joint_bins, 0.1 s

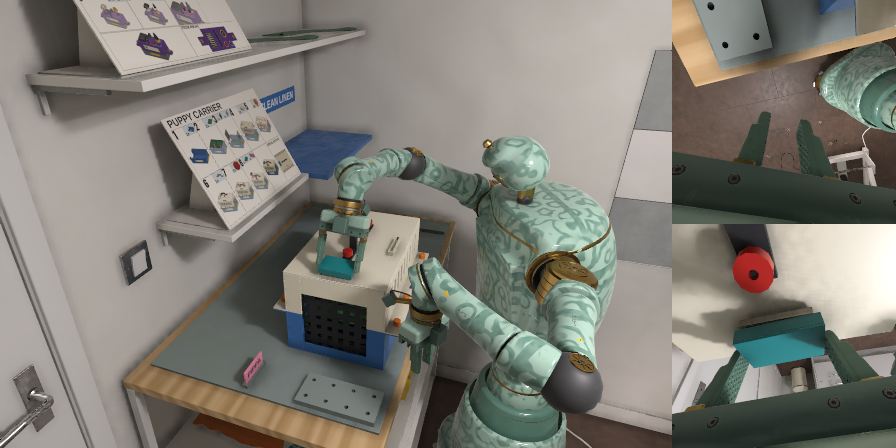R joints 129 -6 -100 53 -84 88 -37, 569 116 1158, 19 34 -92, -93 37 -5, 83. L joints 108 69 -85 126 142 -124 51, 398 303 1019, 0 2 -100, -76 -65 -1, 30. Torso joints 277. Base. Camera 597 1039 1728, -2 -89 -45, -100 3 -1

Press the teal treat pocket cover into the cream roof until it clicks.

127 130 129 130 128 127 128 169 128 128 128 128 128 128 128 71 128 128 128 128
